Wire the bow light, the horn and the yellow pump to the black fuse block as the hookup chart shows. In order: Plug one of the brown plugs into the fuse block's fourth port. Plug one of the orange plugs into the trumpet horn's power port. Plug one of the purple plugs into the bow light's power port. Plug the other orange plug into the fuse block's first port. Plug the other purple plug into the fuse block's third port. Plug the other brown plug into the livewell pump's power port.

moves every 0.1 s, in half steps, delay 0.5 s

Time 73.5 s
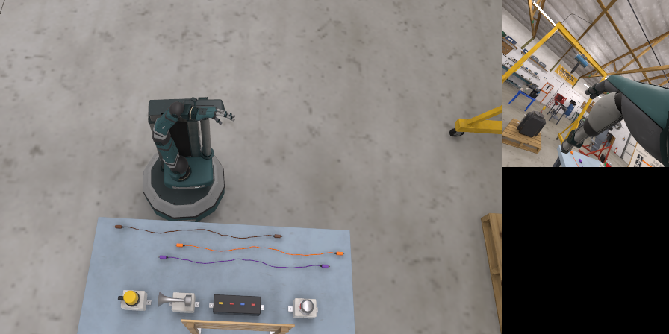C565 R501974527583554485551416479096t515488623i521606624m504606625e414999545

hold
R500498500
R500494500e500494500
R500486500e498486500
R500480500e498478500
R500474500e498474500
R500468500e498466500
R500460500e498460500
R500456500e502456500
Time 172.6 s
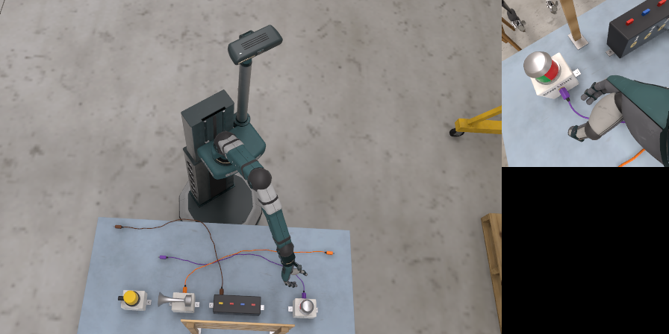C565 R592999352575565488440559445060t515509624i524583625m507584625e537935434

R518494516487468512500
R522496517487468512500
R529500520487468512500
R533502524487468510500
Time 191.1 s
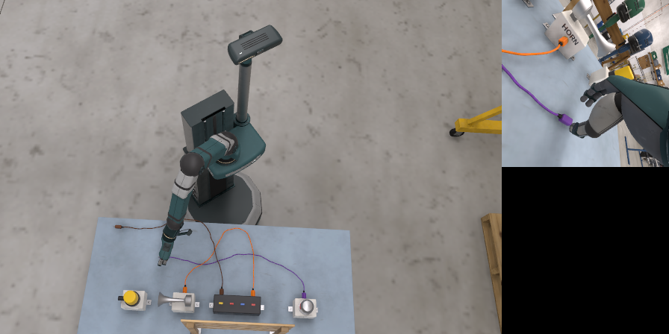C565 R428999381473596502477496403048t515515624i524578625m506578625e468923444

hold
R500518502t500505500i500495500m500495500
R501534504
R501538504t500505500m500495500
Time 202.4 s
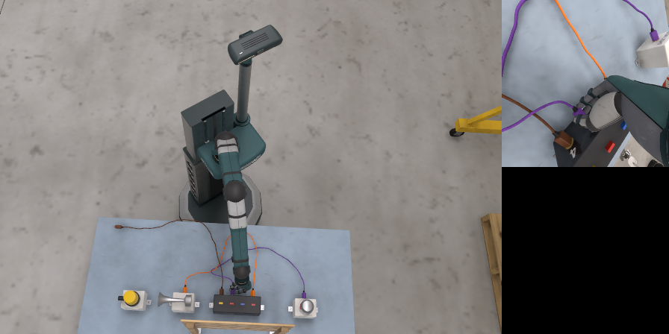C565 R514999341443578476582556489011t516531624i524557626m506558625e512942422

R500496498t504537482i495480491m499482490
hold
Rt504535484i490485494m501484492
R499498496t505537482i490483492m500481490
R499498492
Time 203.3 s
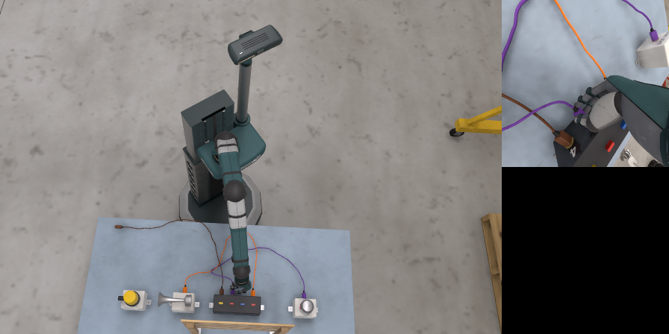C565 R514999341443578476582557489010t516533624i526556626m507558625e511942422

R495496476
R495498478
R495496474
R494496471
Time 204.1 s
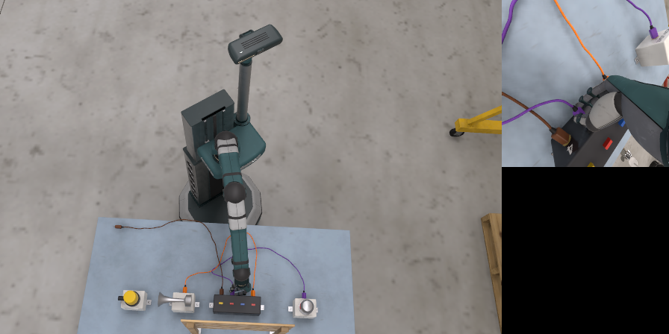C565 R514999338442578477582557490010t518533624i526557626m505558625e511945421

hold
hold
R499502496
R500502498
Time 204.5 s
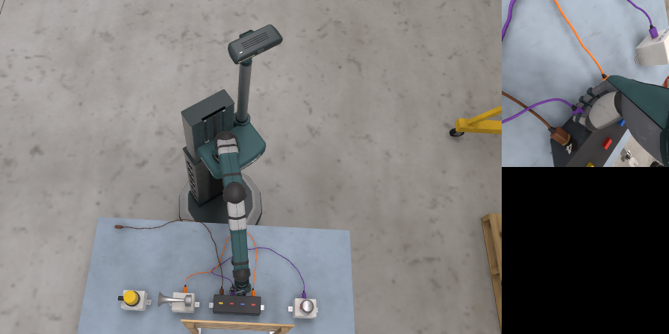C565 R514999338442578477582557490010t518533624i526557626m505557625e511944421

R500500502
R501500504
hold
R498500502t502531487i495483493m500485493
Rt502530487
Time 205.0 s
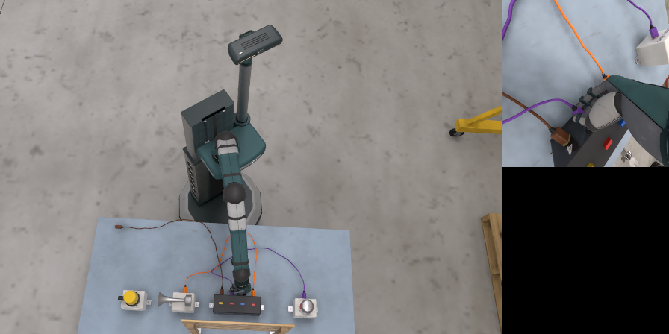C565 R514999338442578477582557490010t518532624i525557626m505557625e511945421

Rt503533485i495481492m500483491
Rt501518494i498490496m501491496
R500498502t501500500i499500500m501499500
Rt501499500i499503500m502502500
R502498500t501497500i500504500m501504500
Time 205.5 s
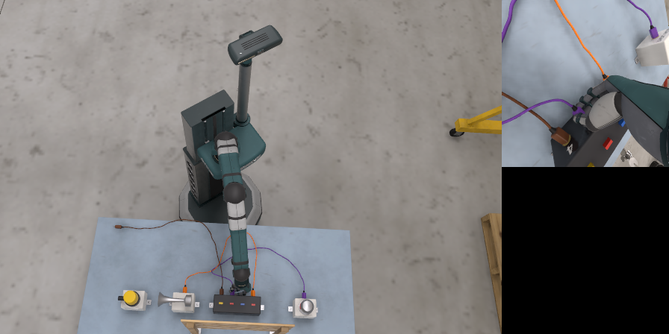C565 R514999339442578477582557490010t518532624i525557626m504558626e511944421

R502496502t500492499i501511499m501510499
R503496506t499478499i498519499m502523499
R505490509500498500500i500523500m501522500
R510482517t498487500i498516500m501515500
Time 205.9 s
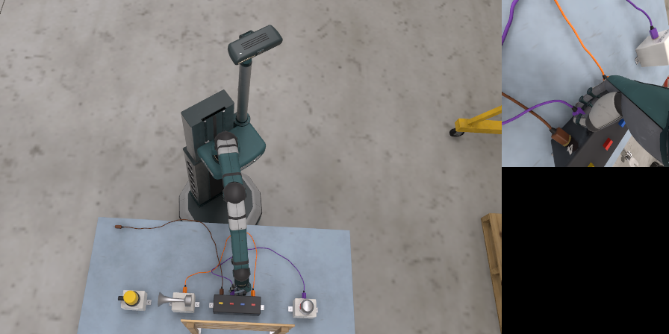C565 R514999339442578477582557490014t517530625i525558626m504559626e511944421

R515472524500496500500i499508500m501505500
R516466532
R507464539500500500500
R490464544498506498500
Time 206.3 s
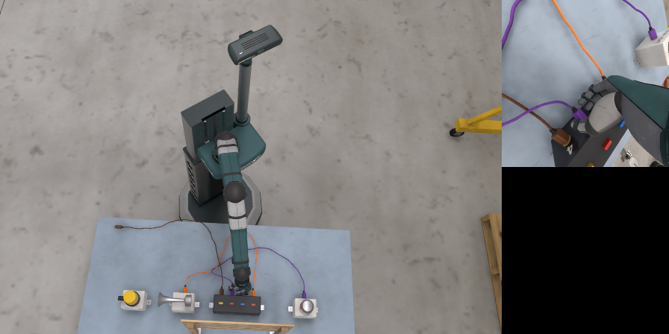C565 R514999340443578476582557490050t517513624i525576625m505579625e512942422

R470468544496514497500
R451472545496520497500
R436476547495526495500
R421480545493532495500
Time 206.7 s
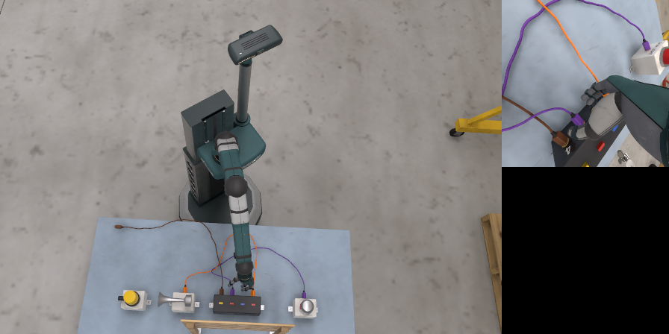C565 R517999346443578475582557491060t515509624i524584625m506584625e513933427

R413480546491536493500
R413480544491536493500
R415482544493536493500
R415482544493536495500
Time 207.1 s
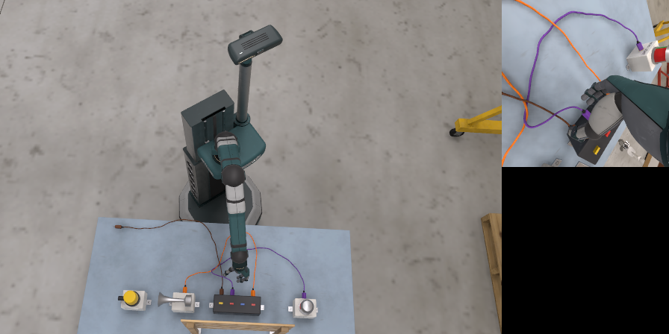C565 R508999357442579480581554478060t515509624i524584625m506584625e508923435

R415482544491536495500
R415482542491536495500
R414484540491536495500
R414488540491536495500
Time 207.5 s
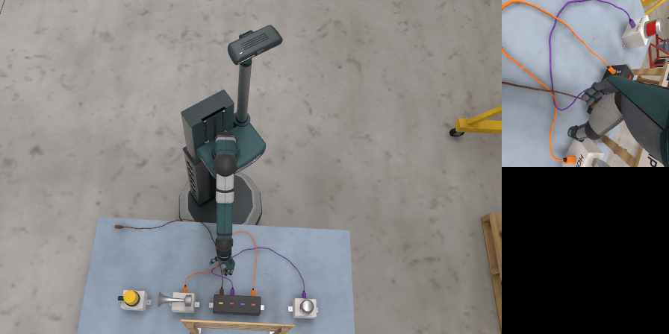C565 R490999367442581490575547453060t515509624i524584625m506584625e500915443

R412494538489536495500
R408500536490536497500
R406506535490536497500
R406510535490536497500
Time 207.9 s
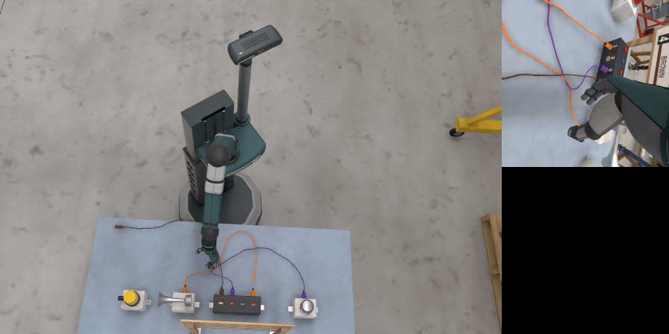C565 R473999376444583500561540432060t515509624i524584625m506584625e493910450

R404514535490534497500
R402514533490534499500
R402514533488534500500
R400516535488536500500
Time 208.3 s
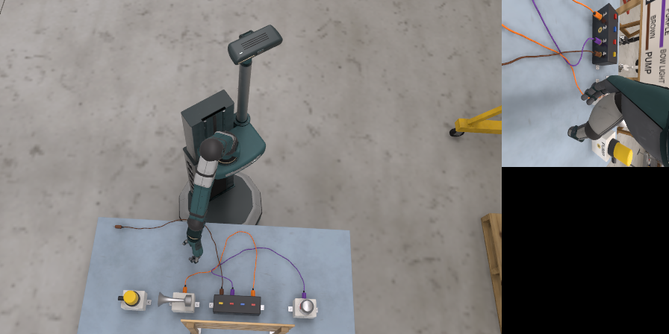C565 R455999384448585507541532415060t515509624i524584625m506584625e486908454

R400516535488536498500
R400516537488536498500
R402514537488534500500
R404514537488534500500
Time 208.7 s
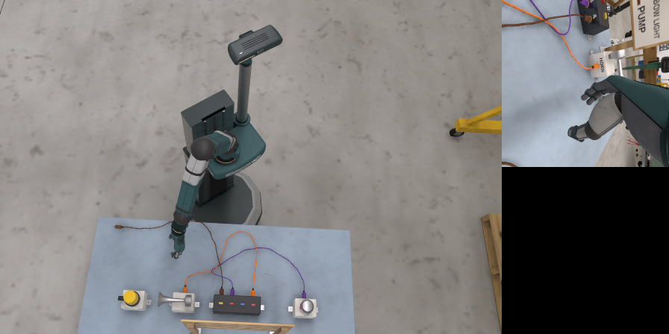C565 R435999391453587513518525405060t515509624i524584625m506584625e477910455

R406514539488534498500
R407514541487536496500
R409516540487536496500
R407514541488534498500
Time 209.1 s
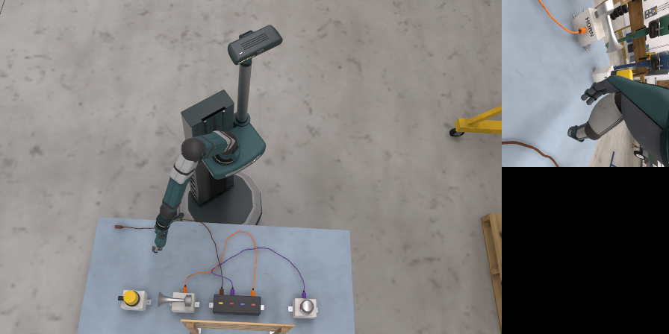C565 R415999399458589517492516402060t515509624i524584625m506584625e467914456

R407514543488532498500
R409516542488532498500
R416520539488530498500
R426524534488526500500
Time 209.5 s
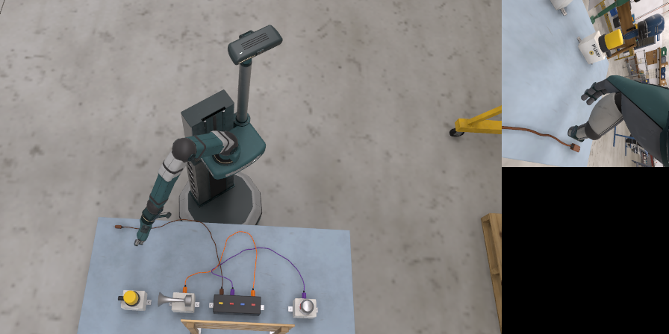C565 R396999407466592519467507406060t515509624i524584625m506584625e457918459

R443528526490520499500
R462528519494512501500
R479524511498506500500
R491516505
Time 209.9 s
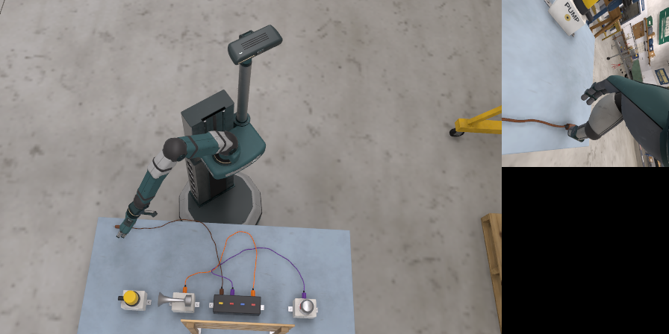C565 R377999415473595518445500416060t515509624i524584625m506584625e448925462

R496510503
hold
hold
hold
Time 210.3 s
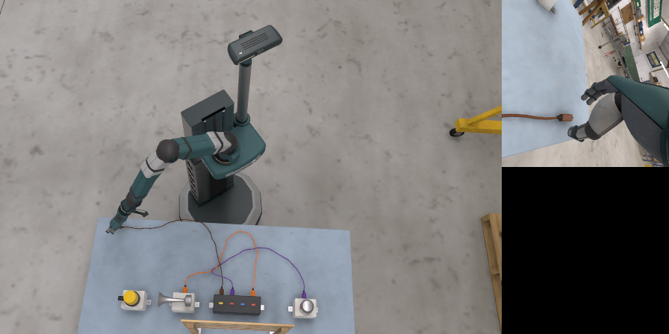C565 R368999419476596516437497423060t515509624i524584625m506584625e442931462

R502518502t500506500i500495500m500495500
R502534502498502500500
R500538502t500506500i500495500m500495500
R500534502t500504500i500495500m500495500
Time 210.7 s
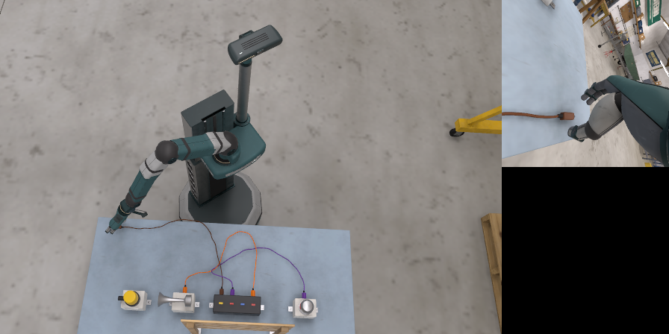C565 R368999420475596516437497423060t515509624i524584625m506584625e441932462

R500526502t500504500i500495500m500495500
R500516500t500504500i500495500m500495500
R500508500t500504500i500495500m500495500
Rt500504500i500495500m500495500
